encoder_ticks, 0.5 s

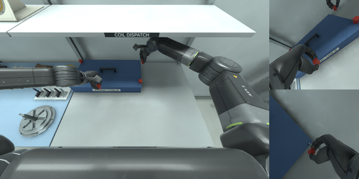R joints 82 21 -81 71 56 -61 39, 642 -65 131, 0 0 -100, 97 26 0, 19, tips 16 30 124, 24 64 125, 7 64 125, -10 42 56, -22 42 51. L joints 113 63 -124 135 47 -61 81, 402 223 135, 0 0 -100, -100 7 0, 19, tips 15 -30 124, 24 -64 126, 6 -64 125, -10 -42 56, -22 -42 51. Torso joints 297. Base. Head 0 54. Camera 83 1 575, 55 0 -83, 0 -100 0
2976,2287,1128,2853,2690,1351,2494,19,16,30,124,24,64,125,7,64,125,-10,42,56,-22,42,51,3329,2765,639,3579,2585,1349,2969,19,15,-30,124,24,-64,126,6,-64,125,-10,-42,56,-22,-42,51,297,0,0,2048,2048,2666

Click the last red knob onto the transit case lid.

2979,2228,1133,2751,2702,1372,2452,4,16,37,122,24,60,124,7,61,124,-10,42,56,-21,41,52,3335,2905,645,3447,2634,1370,2853,4,16,-38,122,23,-58,123,6,-59,123,-10,-43,56,-21,-41,52,296,0,0,2048,2048,2666
